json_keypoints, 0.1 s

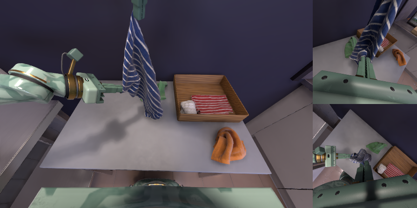R 490 43 1274, 25 19 -95, 78 -62 8, 2. L 437 138 1066, 52 -66 -54, -76 -65 7, 2. Base. Head 0 52. Camera 153 0 1337, 62 0 -79, 0 -100 0
{"right": {"points": [459.6, 20.4, 1388.3, 481.6, 49.5, 1273.5, 498.4, 36.1, 1275.3]}, "left": {"points": [375.0, 217.8, 1131.2, 428.6, 131.0, 1067.1, 445.4, 145.3, 1065.6]}, "base": [0.0, 0.0, 0.000], "head": [0.000, 0.908]}

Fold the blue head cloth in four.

{"right": {"points": [460.3, 16.6, 1395.7, 485.0, 46.8, 1281.8, 500.4, 34.2, 1283.6]}, "left": {"points": [374.4, 217.0, 1126.1, 426.8, 131.8, 1058.9, 443.3, 145.8, 1057.5]}, "base": [0.0, -0.1, 0.000], "head": [0.002, 0.907]}
